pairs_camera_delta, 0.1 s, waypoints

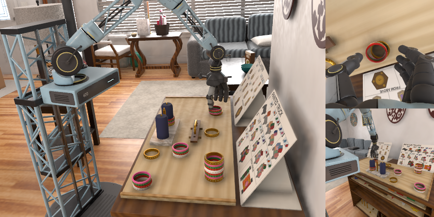R 292 -37 1639, 8 91 40, 57 -37 73, 95, tips 0 -60 176, 30 58 178, 0 58 178, -30 58 178. Base. Camera 723, -7 -91 -40

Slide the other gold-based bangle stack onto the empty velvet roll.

position x=-2 y=+6 z=+1 rotation rx=+0.1 ry=+0.4 rz=+0.1 grip=+1 thumb thumb_x=+0 thumb_y=+0 thumb_z=+0 index index_x=+0 index_y=+0 index_z=+0 middle middle_x=+0 middle_y=+0 middle_z=+0 ring ring_x=+0 ring_y=+0 ring_z=+0 | base forward=+0 left=+0 turn_left=+0.0
